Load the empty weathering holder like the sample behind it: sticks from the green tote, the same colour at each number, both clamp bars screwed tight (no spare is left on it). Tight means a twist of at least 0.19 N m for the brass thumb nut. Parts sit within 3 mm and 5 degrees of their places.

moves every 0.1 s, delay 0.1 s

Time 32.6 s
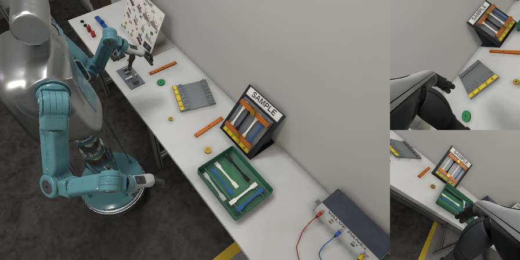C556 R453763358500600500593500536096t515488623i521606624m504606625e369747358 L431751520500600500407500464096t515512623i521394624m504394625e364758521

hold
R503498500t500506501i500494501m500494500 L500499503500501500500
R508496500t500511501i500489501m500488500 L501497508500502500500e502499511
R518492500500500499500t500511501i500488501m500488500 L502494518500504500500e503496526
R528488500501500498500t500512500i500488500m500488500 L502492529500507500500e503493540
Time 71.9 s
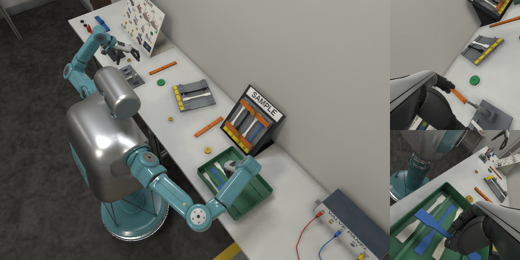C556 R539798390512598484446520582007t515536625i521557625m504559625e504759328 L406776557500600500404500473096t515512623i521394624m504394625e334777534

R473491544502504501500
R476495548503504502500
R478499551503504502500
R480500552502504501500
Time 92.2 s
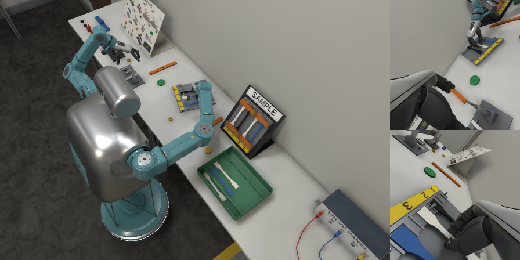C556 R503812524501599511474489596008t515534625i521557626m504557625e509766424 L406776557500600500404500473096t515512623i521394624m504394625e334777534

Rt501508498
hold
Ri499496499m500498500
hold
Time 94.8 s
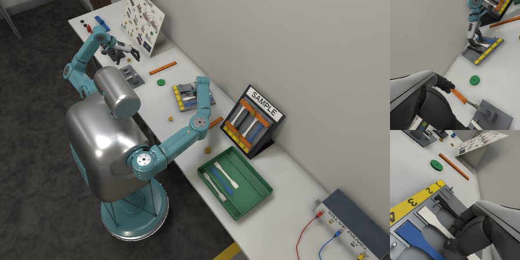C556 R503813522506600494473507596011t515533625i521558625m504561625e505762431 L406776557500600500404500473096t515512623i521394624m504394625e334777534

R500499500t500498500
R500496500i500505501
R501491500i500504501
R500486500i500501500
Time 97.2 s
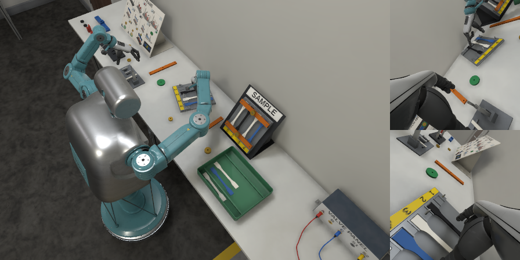C556 R503802522506600494473507596070t515489623i515604624m506544574e505756431 L406776557500600500404500473096t515512623i521394624m504394625e334777534

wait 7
R503499495500501500500t501507501i500495501 L501500506
R506499488500503501500t501513501i500490501 L501500513
R511499476500505501500t500514500i499488501 L503500523
R515500466500507501500t500512495i500492499 L504500532
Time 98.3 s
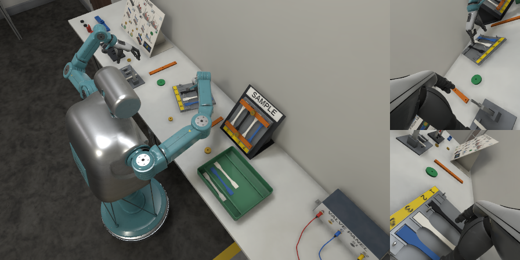C556 R505802517505600494477507597053t516500624i515593626m506544574e510755425 L406777563500600500404500473096t515512623i521394624m504394625e334775535

R519499456501508502500t500511488i500492491e529497453 L505500537
R522499451501509502500t500512484i500491486 L505500536
R523498448500510502500t501509487i501490484 L504500528
R523499448500510503500t501511492i501490489 L502500518501499500500
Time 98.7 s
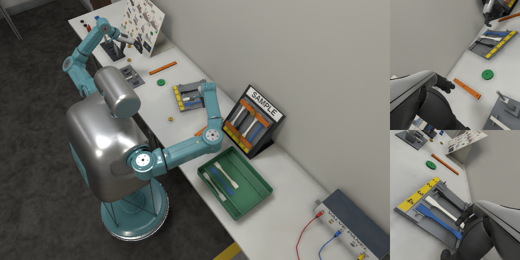C556 R514801497503600495490505599032t516515609i516580613m506544574e521755404 L408777577500600499404500473096t515512623i521394624m504394625e336767538

R523499448500510503500t501510497i501490495e513499446 L501499509
R523499447500510503500t501511499i501490499e509498446
R523498448500511502500i501495500e504498447 L500500500
R523499448500511502500t499498499i500499499m500500499e500500448
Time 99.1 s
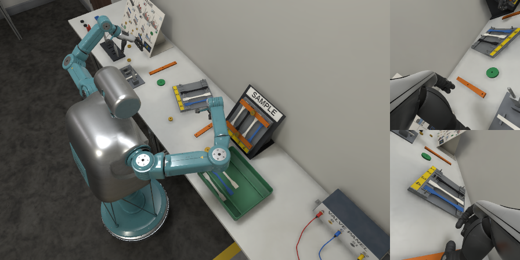C556 R524801475499600496505504600014t517527607i517569608m506544574e525755381 L409776579500600500404500472096t515512623i521394624m504394625e336766539

R522499448500510502500t499493500i500498500m500499500e496500448
R522500448500510503500t500499500i500495500m500500501
R523498449500510503500m500500501
R523499448500510502500
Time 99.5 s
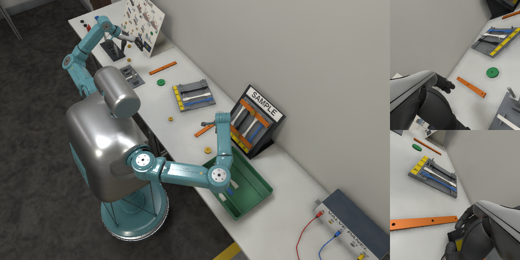C556 R533800453495600498520503598015t517525606i517565608m506543575e522755359 L408776579500600500404500472096t515512623i521394624m504394625e336766539

R523499448500510502500t500504500i500499500
R523499448500510502500t500504500
R523499448500510502500t500501500i500499500
R523499448500510502500t500501499i500497499m500500498
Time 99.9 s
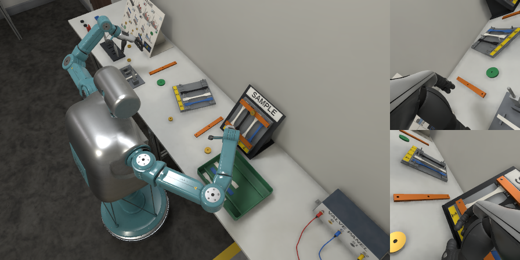C556 R542800431492600500534503594010t517528606i518564608m506543575e514756341 L408776579500600500404500472096t515512623i521394624m504394625e336766539

R523499448500510502500t500501500i500499500m500500499
R523498448500510502500i500499499
R523498448500511502500t501501500i500501500m500500501
R522499448500511502500
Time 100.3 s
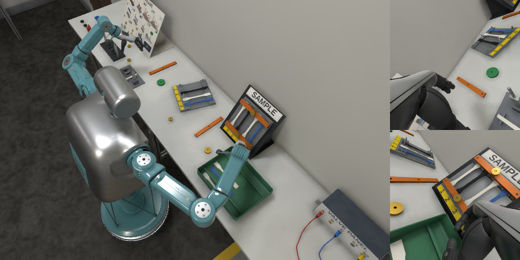C556 R552799409489599502548504588009t517529606i518563607m506543573e505755329 L408776579500600500404500472096t515512623i521394624m504394625e336766539

R522499448501510502500
R523499448501510502500
R523499448500510502500
R523499448500510502500
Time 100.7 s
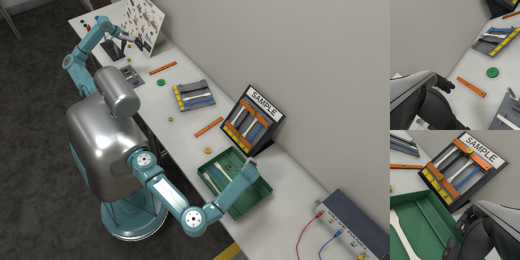C556 R560799390487599505559504581009t518530606i518564608m506543574e499754323 L408776579500600500404500472096t515512623i521394624m504394625e336766539

R523499448500510502500
R523499448500511502500
R522499448500511502500
R522499449500510502500
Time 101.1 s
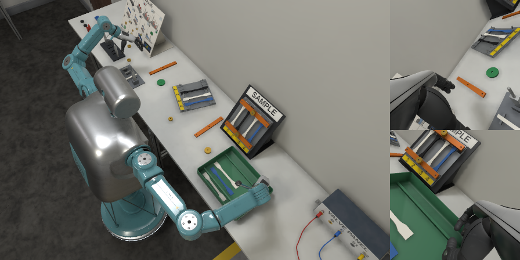C556 R570798366484598508571506570009t518530606i518564608m506543574e495754320 L408776579500600500404500472096t515512623i521394624m504394625e336766539

R520499453500509501500
R517499461500508501500
R512499471500506501500
R508500482
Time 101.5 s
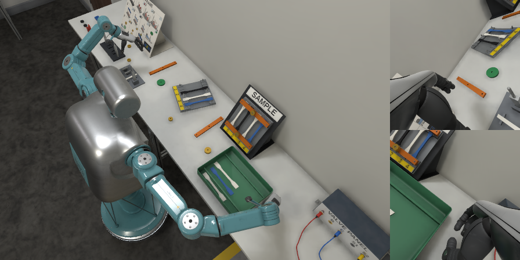C556 R578798349483598511579506561009t518530606i518564608m506543574e498754321 L408776579500600500404500472096t515512623i521394624m504394625e336766539

R504500492499502500500
hold
hold
hold
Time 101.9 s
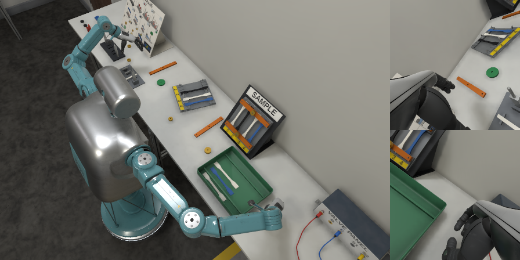C556 R578798347484598511580507560009t518530606i518564608m506543574e498754322 L408776579500600500404500472096t515512623i521394624m504394625e336766539

hold
B500506500
B500518500
B500531500
B500542500
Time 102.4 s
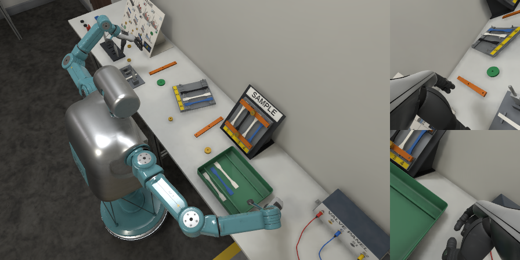C556 R576798351483598511580507560009t518530606i518564608m506543574e494754327 L406776583500600501404500472096t515512623i521394624m504394625e332766544

B500551500
B500557500
B500561500
B500563500
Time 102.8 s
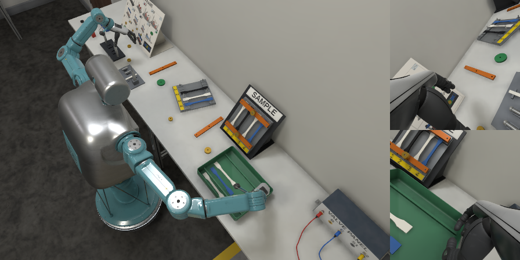C556 R562798370484598511580507560009t518530606i518564608m506543574e480754347 L392776602500600500404500472096t515512623i521394624m504394625e318766564

B501562500
B501559500
B500552499
B500543499
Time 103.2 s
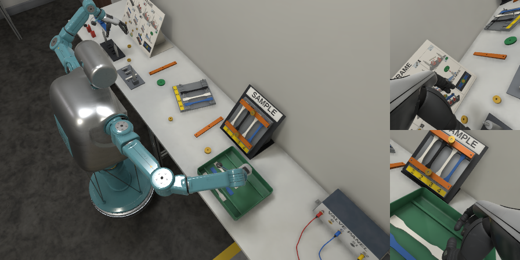C556 R547798392484598510580507560009t518530606i518564608m506543574e465754368 L377777624500600500404500472096t515512623i521394624m504394625e303766585

B500533500
B500521500
B500509500
hold
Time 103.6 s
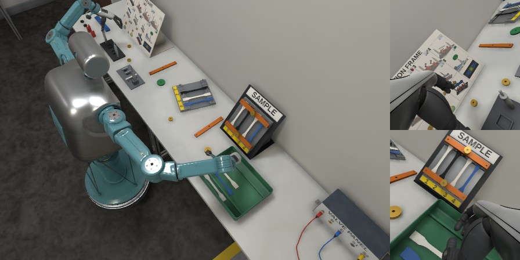C556 R539797402484598510580507560009t518530606i518564608m506543574e459754376 L369777634500600500404500473096t515512623i521394624m504394625e297766594

hold
hold
hold
hold
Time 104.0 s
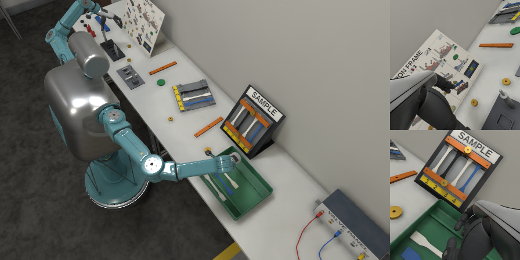C556 R540798401484598511580507560009t518530606i518564608m506543574e459754376 L370776634500600500404500472096t515512623i521394624m504394625e298766593

hold
R500501500
R499503499
R498506498
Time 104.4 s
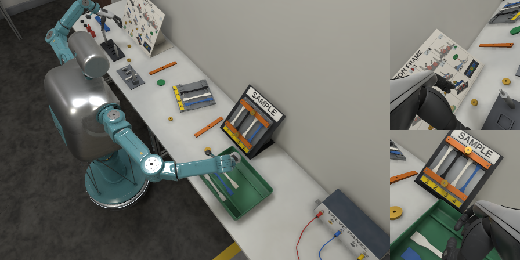C556 R539798401484598510580507560009t518530606i518564608m506543574e459754376 L370776634500600500404500472096t515512623i521394624m504394625e298766594

R497508497
R497509497
R498509497
R498507498
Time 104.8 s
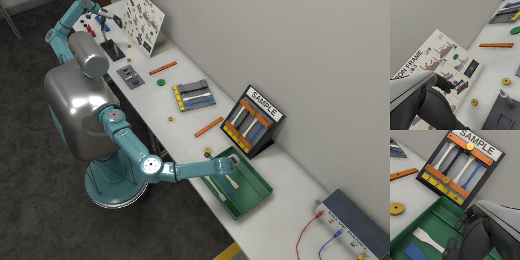C556 R538802400484598510580507560009t518530606i518564608m506543574e458754375 L370776634500600500404500472096t515512623i521394624m504394625e298766594

R499505499
hold
hold
hold
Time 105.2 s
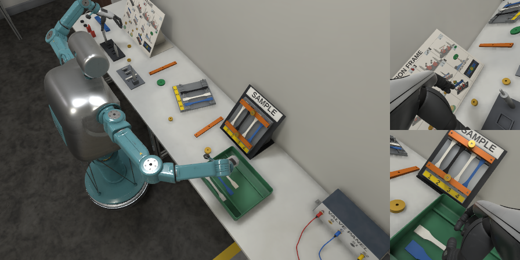C556 R538803400484598511580507560009t518530606i518564608m506543574e457754375 L370776634500600500404500472096t515512623i521394624m504394625e298766594

R500503499500501500500
R500507499
R499514499
R500519500
R500524499
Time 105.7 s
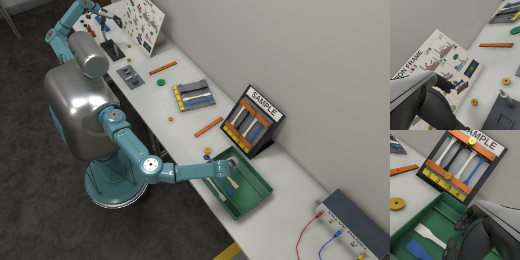C556 R538806400484598511580507559009t518530606i518564608m506543574e457754375 L370776634500600500404500472096t515512623i521394624m504394625e298766594

R500526500
R500523500
R500518500
R500512500
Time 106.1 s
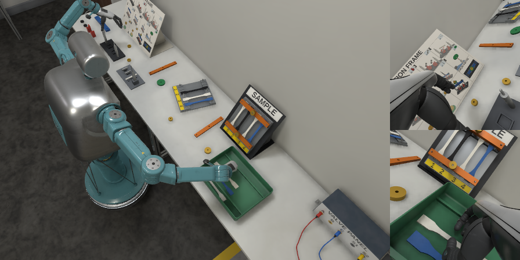C556 R538817399484598511580507559009t518530606i518564608m506543574e458756376 L370776634500600500404500472096t515512623i521394624m504394625e298766594

R500507500
hold
hold
Rt500502500i500498500
Rt500505500i501496500
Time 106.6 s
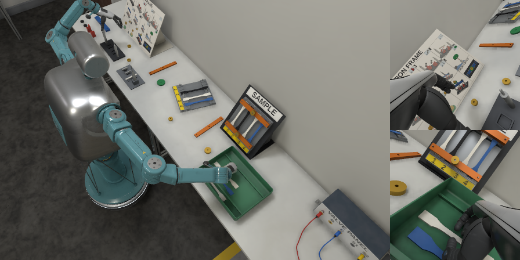C556 R538819400484598511580507559008t518530606i518563607m506543574e459756376 L370776634500600500404500472096t515512623i521394624m504394625e298766594

hold
Ri500496500
Rt500502500i500496500
Ri500496500
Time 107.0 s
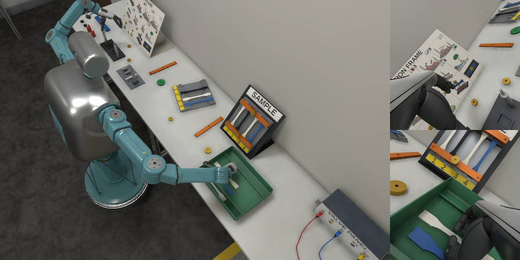C556 R538819400484598511580507559001t518535606i518559607m506543574e459756376 L370776634500600500404500472096t515512623i521394624m504394625e298766594

Rt500502500i501496500
Rt500502500i501496500
Rt500499500i500499500
Rt500500499i500499499m500500498
Rt500502499i500498499m500500497
Rm500500497
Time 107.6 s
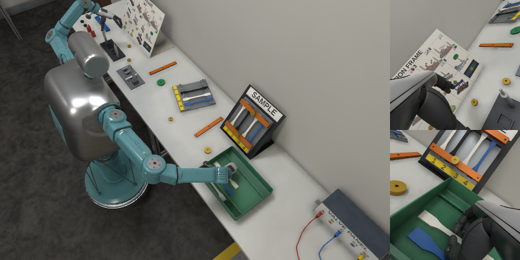C556 R538819399484598511580507559000t518535606i519556608m506543574e459756376 L370776634500600500404500472096t515512623i521394624m504394625e298766594

Rm500500497
Rm500500497
hold
hold
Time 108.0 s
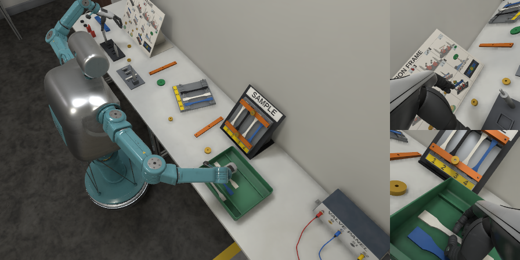C556 R538819399484598511580507559000t518535606i519556608m506543569e459756376 L370776634500600500404500472096t515512623i521394624m504394625e298766594

R500498500
R500494500
R500484500
R500474501
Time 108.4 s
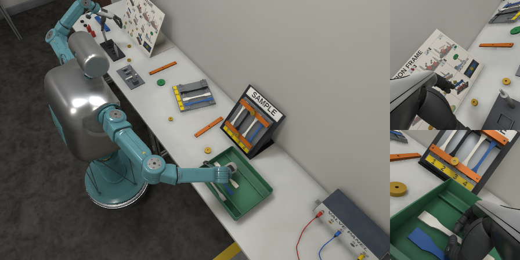C556 R538818399484598511580507559000t518535607i519556608m506543569e458756376 L370776634500600500404500472096t515512623i521394624m504394625e298766594

R499466502
R498461505499499500500
R496465514500497500500
R493474525500494500500
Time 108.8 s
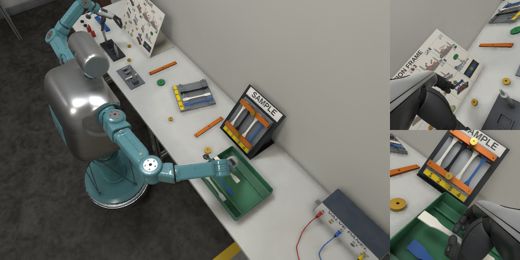C556 R537801402484598510579507560000t518535607i519556608m506543569e457754374 L370776634500600500404500472096t515512623i521394624m504394625e298766594

R489487538501491500500
R487495548501489500500
R485501553501487501500
R484503555501487501500
